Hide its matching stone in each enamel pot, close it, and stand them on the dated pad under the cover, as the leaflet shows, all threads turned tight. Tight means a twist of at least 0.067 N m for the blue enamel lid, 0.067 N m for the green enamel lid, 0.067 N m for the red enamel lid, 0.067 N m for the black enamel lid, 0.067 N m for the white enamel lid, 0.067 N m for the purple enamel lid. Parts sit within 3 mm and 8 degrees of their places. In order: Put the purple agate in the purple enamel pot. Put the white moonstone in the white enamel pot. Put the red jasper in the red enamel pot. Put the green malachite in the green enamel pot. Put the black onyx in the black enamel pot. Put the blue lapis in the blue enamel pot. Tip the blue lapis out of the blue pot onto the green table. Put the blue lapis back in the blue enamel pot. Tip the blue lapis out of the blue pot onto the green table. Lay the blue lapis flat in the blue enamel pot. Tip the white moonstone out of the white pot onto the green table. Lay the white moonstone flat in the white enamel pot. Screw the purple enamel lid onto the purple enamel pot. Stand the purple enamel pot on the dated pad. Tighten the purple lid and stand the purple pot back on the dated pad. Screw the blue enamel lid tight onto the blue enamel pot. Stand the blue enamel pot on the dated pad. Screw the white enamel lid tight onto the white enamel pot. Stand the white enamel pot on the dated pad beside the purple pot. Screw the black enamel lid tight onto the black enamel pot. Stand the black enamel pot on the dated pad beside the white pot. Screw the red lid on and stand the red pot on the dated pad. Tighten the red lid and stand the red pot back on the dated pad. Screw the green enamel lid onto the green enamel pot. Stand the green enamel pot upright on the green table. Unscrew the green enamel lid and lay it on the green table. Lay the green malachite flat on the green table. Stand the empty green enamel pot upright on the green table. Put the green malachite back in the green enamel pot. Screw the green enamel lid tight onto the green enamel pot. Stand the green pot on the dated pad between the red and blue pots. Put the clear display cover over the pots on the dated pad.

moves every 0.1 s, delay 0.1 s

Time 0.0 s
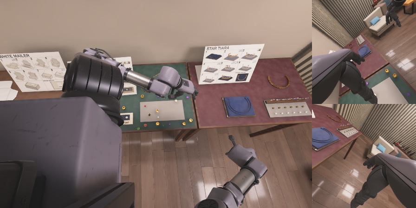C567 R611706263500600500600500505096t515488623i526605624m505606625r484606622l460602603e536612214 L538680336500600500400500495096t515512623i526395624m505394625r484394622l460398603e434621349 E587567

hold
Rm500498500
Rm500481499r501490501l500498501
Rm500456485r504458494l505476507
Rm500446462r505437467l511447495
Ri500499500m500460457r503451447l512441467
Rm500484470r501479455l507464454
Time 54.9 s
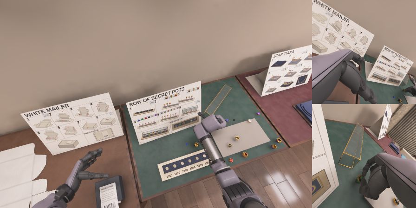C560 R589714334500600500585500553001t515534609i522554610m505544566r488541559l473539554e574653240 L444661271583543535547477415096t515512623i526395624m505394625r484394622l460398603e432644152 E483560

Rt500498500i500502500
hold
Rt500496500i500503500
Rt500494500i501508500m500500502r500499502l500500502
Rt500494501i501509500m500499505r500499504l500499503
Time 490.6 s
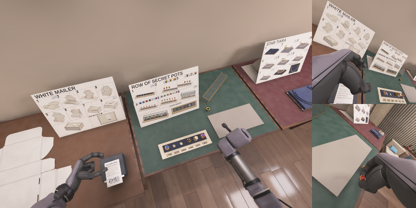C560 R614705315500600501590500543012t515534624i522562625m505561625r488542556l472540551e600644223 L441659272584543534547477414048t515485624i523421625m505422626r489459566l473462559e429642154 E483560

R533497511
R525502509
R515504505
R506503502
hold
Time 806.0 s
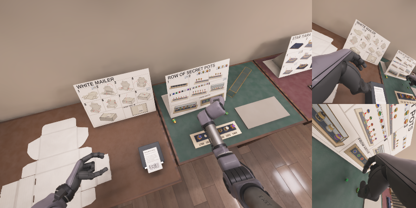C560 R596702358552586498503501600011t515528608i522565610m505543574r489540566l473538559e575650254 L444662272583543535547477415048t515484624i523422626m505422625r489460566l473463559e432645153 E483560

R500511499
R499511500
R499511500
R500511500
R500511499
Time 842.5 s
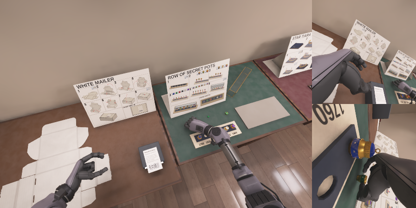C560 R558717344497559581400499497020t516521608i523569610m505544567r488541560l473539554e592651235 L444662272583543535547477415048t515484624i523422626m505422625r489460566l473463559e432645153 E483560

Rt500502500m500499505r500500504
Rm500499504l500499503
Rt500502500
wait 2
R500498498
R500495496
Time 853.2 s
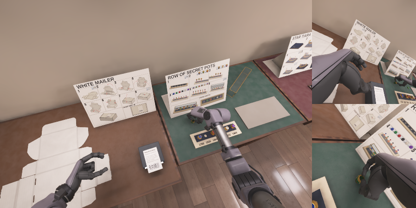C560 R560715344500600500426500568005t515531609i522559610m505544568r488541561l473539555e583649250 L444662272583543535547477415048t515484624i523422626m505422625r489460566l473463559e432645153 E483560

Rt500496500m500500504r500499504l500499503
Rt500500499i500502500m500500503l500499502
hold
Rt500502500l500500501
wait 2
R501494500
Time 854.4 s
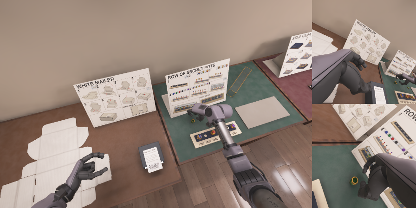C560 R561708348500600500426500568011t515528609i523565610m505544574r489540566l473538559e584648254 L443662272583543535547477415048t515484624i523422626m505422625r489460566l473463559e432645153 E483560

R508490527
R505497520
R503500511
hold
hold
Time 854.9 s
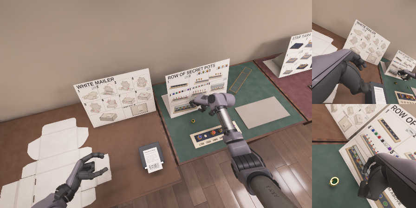C560 R564703359500600499426500568011t515528609i523565610m505544574r489540566l473538559e583643266 L444662272583543535547477415048t515484624i523422626m505422625r489460566l473463559e432645153 E483560

hold
hold
R500491499
R501482496
R506478486
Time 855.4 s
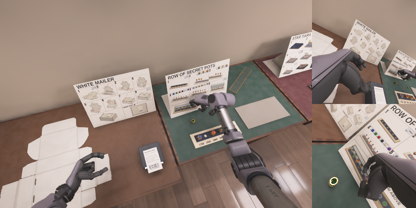C560 R564702359500600500426500568011t515528609i523565610m505544574r489540566l473538559e583643265 L443662272583543535547477415048t515484624i523422626m505422625r489460566l473463559e432645153 E483560

R509482474
R509491470
R506499476
R503501487
R501501495500499501500
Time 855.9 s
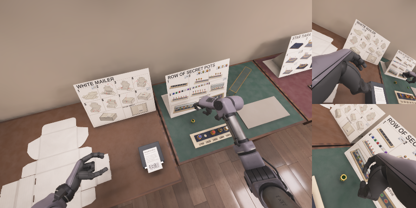C560 R568695349501600500426500568011t515528609i523565610m505544574r489540566l473538559e594644254 L444662272583543535547477415048t515484624i523422626m505422625r489460566l473463559e432645153 E483560

hold
hold
hold
Rt500497504i500504506m500500505
Rt499487512i501517514m500502521
Rt500476516i502531515m500523542
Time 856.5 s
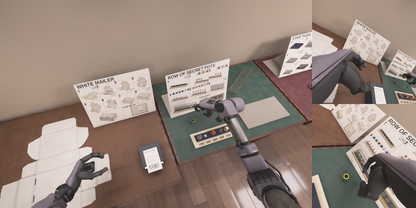C560 R568696347500600500426500567013t515527610i523566612m505543575r489540566l473538559e595644253 L444662272583543535547477415048t515484624i523422626m505422625r489460566l473463559e432645153 E483560

Rt500466509i503530507m500555543
Rt501474502i502521499m500552526
Rm500535508
Rt500494499m500516500
Ri500501500
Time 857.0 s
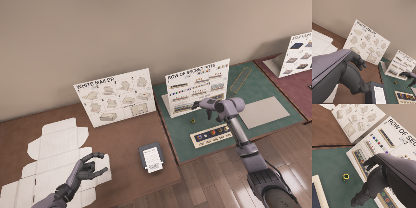C560 R568696347500600500426500567096t515490623i526605624m505598626r489540566l473538559e595644253 L444662272583543535547477415048t515484624i523422626m505422625r489460566l473463559e432645153 E483560

Rm500504499
R502500500500501500500t500502501i499494502m500499500
R510501501500502500500t500505501i499490501m500495500
R522502501500504500500t500508502i499489501m500491500
R535503501500508500500t500510501i499490500m500490500
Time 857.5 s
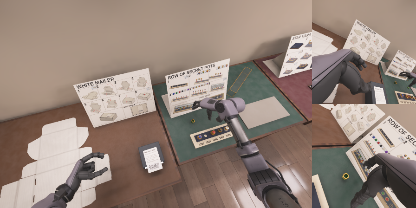C560 R569696348500600500427500568096t515489623i525599626m505604625r489540566l473538559e596644253 L443662272583543535547477415048t515484624i523422626m505422625r489460566l473463559e432645153 E483560

R546504501500512500500t500511501i499491500m500489500
R552505501500515500500t500508500i499490500m500489500
R555505502500517500500i499490500m500489500
R558505502500518500500t500502498i499490499m500490500
R556505502501518500500t500505499i499490499m500490500
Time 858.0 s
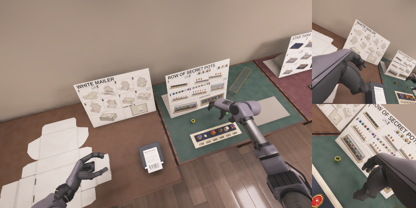C560 R593698349500600500443500582066t515503625i524583626m505586625r489540566l473538559e610637250 L443662272583543535547477415048t515484624i523422626m505422625r489460566l473463559e432645153 E483560

R554506502501516499500t500509500i499490500m500489500
R549508501500514499500t500510500i500496500m500489500
R538509501500510500500t500511500i500496500m500495500
R527509501500507500500t500511500i500496500m500495500
R514506501t500511500
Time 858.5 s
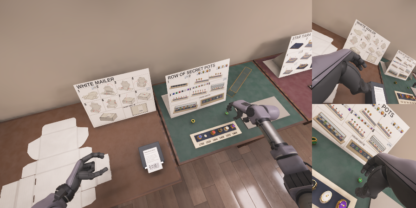C560 R618701349499600500467500594041t515515624i523571625m505571625r489540566l473538559e618631250 L444662272583543535547477415048t515484624i523422626m505422625r489460566l473463559e432645153 E483560

Rt500506499i500496499m500494498l500500499
R500500500t499500500i500499500m500499500l500500501
Rt500501500i500501500m500501500l500500501
Rt500506499i500498500m500499500l500500499 B501499500
Rt500501500i500501500m500501500l500500499 B508500500
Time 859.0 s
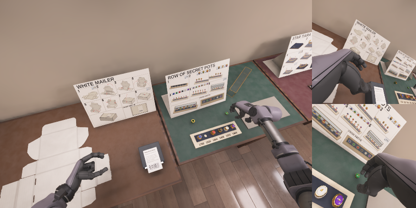C560 R622703350500600500469500595028t515523624i522567625m505567625r489540566l473538560e617630251 L444662272583543535547477415048t515484624i523422626m505422625r489460566l473463559e432645153 E483560

Rt500500501 B519500500
Rt500499501l500500501 B526501500
B522501500
hold
R501502496500500500500
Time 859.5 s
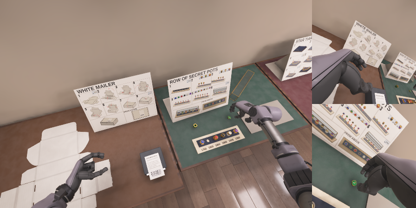C560 R622702350500600500470499595027t515526625i522568625m505568625r489540566l473538560e617630250 L443661272583543535547477415048t515484624i523422626m505422625r489460566l473463559e432645153 E483560

hold
hold
hold
hold
hold
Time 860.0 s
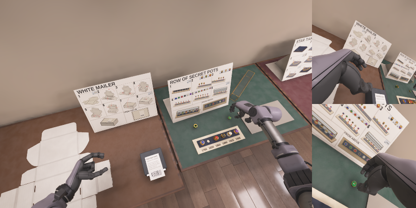C560 R620699349500600500470499595027t515526625i522568625m505568625r489540566l473538560e615627250 L441658272584543534547477415048t515484624i523422626m505422625r489460566l473463559e429641154 E483560

hold
R500507500
R499515500
R498519499
R499517500500501499500
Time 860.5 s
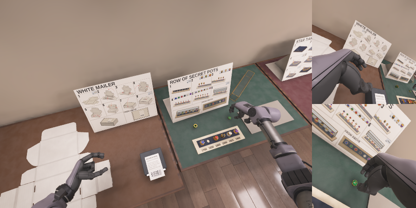C560 R620702349500600500470500595027t515526625i522568625m505568625r489540566l473538560e613628251 L441658272584543534547477415048t515484624i523422626m505422625r489460566l473463559e429641154 E483560

R500511500
hold
hold
hold
hold
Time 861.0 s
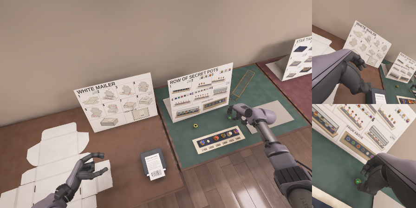C560 R620706349500600500471500596027t515526625i522568625m505568625r489540566l473538560e610630252 L441658272584543534547477415048t515484624i523422626m505422625r489460566l473463559e429641154 E483560

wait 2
R501506500
R501511500499500501500
R501513500
R500511501
R500510500
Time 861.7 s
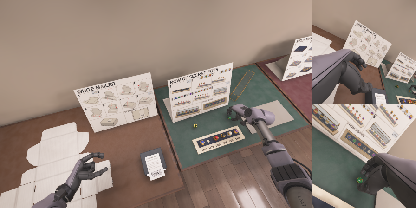C560 R620710349499600499471500596027t515526625i522568625m505568625r489540566l473538560e608630255 L441658272584543534547477415048t515484624i523422626m505422625r489460566l473463559e429641154 E483560

R500508500
R500506500
R500503500
hold
hold
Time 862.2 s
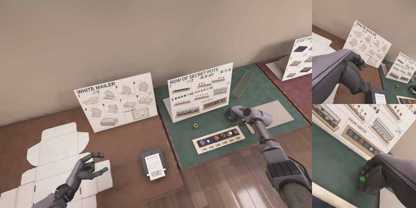C560 R620714349499600499471500596027t515526625i522568625m505568625r489540566l473538560e605631257 L441658272584543534547477415048t515484624i523422626m505422625r489460566l473463559e429641154 E483560

hold
Rt500503499i500499500m500499500
Rt500506500i500496500m500496500
Rm500496500
Rt500504500i500496500m500495500
Rt500504500i500496500m500495500
Ri500496500m500496500
Rt500501500i500499500m500500499
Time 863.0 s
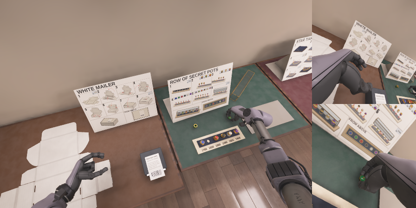C560 R620714349500600499471500596015t515532625i522563625m505562625r489540566l473538560e605631257 L441658272584543534547477415048t515484624i523422626m505422625r489460566l473463559e429641154 E483560

Rt500506498i500499499m500499499r500500499l500500499
R500501500t501510497i500497499m500497499r500500497l500500497
Rt501511496i500495498m500496498
Rm500495498r500500497l500500497
Ri499493498m500495498r500500497l500500498
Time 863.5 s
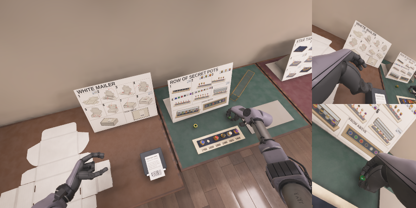C560 R620714349500600499471500596012t515535624i522563625m505561625r489540563l473538557e605631257 L441658272584543534547477415048t515484624i523422626m505422625r489460566l473463559e429641154 E483560

Rl500500498
Rr500500497l500500498
hold
Rt501510497i500495499m500496499r500501497l500501498
hold
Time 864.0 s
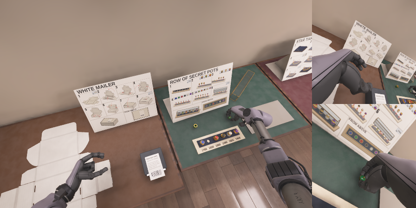C560 R620714349499600500471500596012t515534624i522562625m505560624r489540559l473538554e605631257 L441658272584543534547477415048t515484624i523422626m505422625r489460566l473463559e429641154 E483560

R500497500
R500492500r500501499l500501498
R496486499
R488482497
R475483493
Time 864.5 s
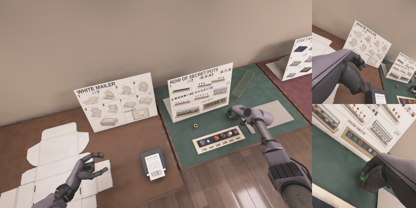C560 R620711349500600500471500596012t515534624i522562625m505560625r488542557l472539551e607631255 L441658272584543534547477415048t515484624i523422626m505422625r489460566l473463559e429641154 E483560

R462487490
R453491488
R448493486
R448495486
R447495486
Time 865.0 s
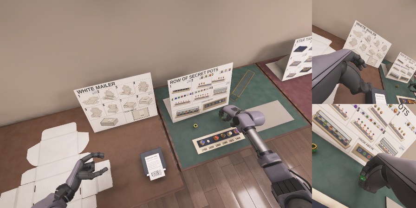C560 R601704344500600500471500596012t515534624i522562625m505560625r488542556l472539551e607636243 L441658272584543534547477415048t515484624i523422626m505422625r489460566l473463559e429641154 E483560

R448495487
R449495487500499500500
R450497487
R452500488
R458503490
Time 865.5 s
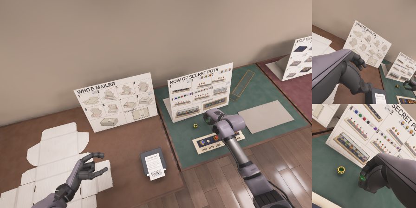C560 R574702337500600500470500596012t515534624i522562625m505560625r488542556l472539551e593645234 L441658272584543534547477415048t515484624i523422626m505422625r489460566l473463559e429641154 E483560

R469506493
R481506495
hold
R499501499
hold
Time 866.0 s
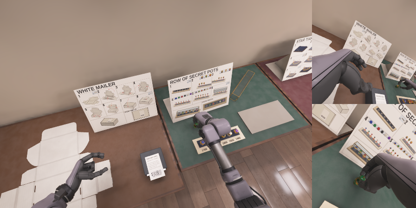C560 R560704333500600500470500595012t515534624i522562625m505560625r488542556l472539551e580650231 L441658272584543534547477415048t515484624i523422626m505422625r489460566l473463559e429641154 E483560

Ri500494498m500495498r500501499l500501500
hold
hold
hold
hold
hold
